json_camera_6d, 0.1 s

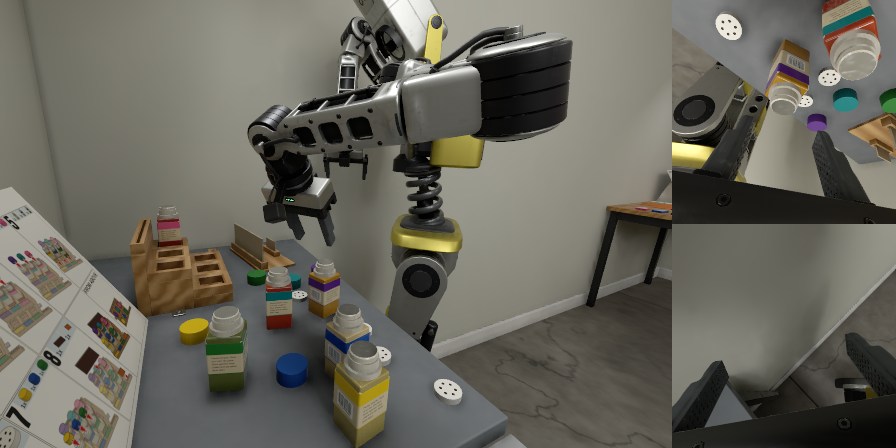R 33 -166 1026, 4 58 81, 99 6 -10, 110. L -41 22 570, 21 71 67, -88 -15 44, 56. Base. Camera 344, 4 -97 -25
{"right": {"position": [0.033, -0.166, 1.026], "rotation": [0.108, -0.812, 0.573, 0.993, 0.063, -0.097], "gripper": 0.110}, "left": {"position": [-0.041, 0.022, 0.570], "rotation": [-0.418, 0.684, -0.598, -0.883, -0.152, 0.443], "gripper": 0.056}, "base": [0.000, 0.000, 0.000]}

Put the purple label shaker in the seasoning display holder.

{"right": {"position": [0.033, -0.166, 1.026], "rotation": [0.108, -0.812, 0.573, 0.993, 0.063, -0.097], "gripper": 0.110}, "left": {"position": [-0.037, 0.033, 0.582], "rotation": [-0.404, 0.686, -0.604, -0.891, -0.148, 0.428], "gripper": 0.056}, "base": [0.000, 0.000, 0.000]}
